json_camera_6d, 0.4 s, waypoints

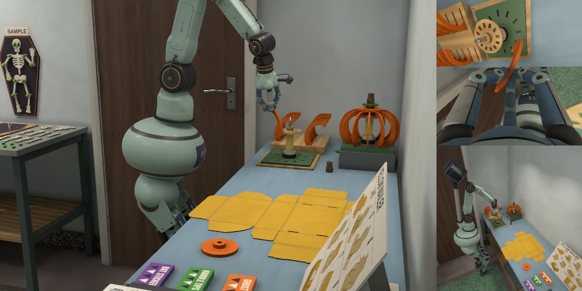R 202 -144 1851, 17 87 45, -83 38 -42, 2, tips 0 -10 146, 6 6 144, -5 6 144. Base. Camera 1307, -1 -97 -24
{"arm": {"position": [0.202, -0.144, 1.851], "rotation": [0.536, 0.302, -0.788, -0.827, 0.379, -0.416], "gripper": 0.002, "thumb": [0.000, -0.010, 0.146], "index": [0.006, 0.006, 0.144], "middle": [-0.005, 0.006, 0.144]}, "base": [0.000, 0.000, 0.000]}

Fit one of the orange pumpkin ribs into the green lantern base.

{"arm": {"position": [0.238, -0.084, 1.835], "rotation": [-0.084, 0.523, -0.848, -0.985, 0.087, 0.152], "gripper": 0.012, "thumb": [0.000, 0.011, 0.134], "index": [-0.013, -0.008, 0.129], "middle": [0.015, -0.008, 0.128]}, "base": [-0.001, -0.001, 0.000]}
